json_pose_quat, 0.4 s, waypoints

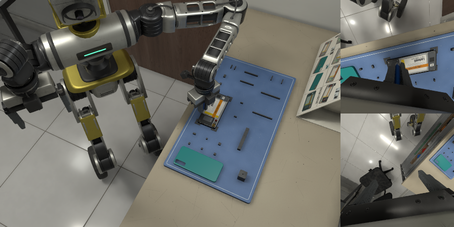R 359 -184 381, 0 0 -100, 0 100 0, 110. L 320 299 61, 0 0 -100, -23 97 0, 12. Base. Camera 910 -45 1059, -52 19 -83, 40 92 -4
{"right": {"position": [0.359, -0.184, 0.381], "rotation": [0.001, 0.000, 1.000, -0.001], "gripper": 0.110}, "left": {"position": [0.320, 0.299, 0.061], "rotation": [0.002, -0.116, 0.993, 0.001], "gripper": 0.012}, "base": [0.000, 0.000, 0.000]}

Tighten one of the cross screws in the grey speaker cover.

{"right": {"position": [0.359, -0.183, 0.381]}, "left": {"position": [0.320, 0.299, 0.057], "rotation": [-0.001, 0.199, 0.980, 0.001], "gripper": 0.009}}
